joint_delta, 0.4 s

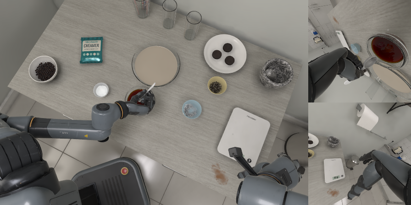R joints 92 45 -67 84 -113 80 -121, 619 3 406, 0 0 -100, 100 0 0, 96, tips 17 -13 122, 29 106 123, 6 107 125, -18 107 121. L joints -40 36 -13 131 -22 -37 -43, 405 371 141, 60 71 -38, -57 71 42, 0, tips 17 -40 123, 24 -55 124, 6 -54 123, -14 -43 57. Torso joints 716. Camera 364 108 1053, 6 23 -97, 95 -32 -1

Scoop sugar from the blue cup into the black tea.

R500500500500500500500500 L420410579455498763553500t501489496i500506498m500505498r500500500
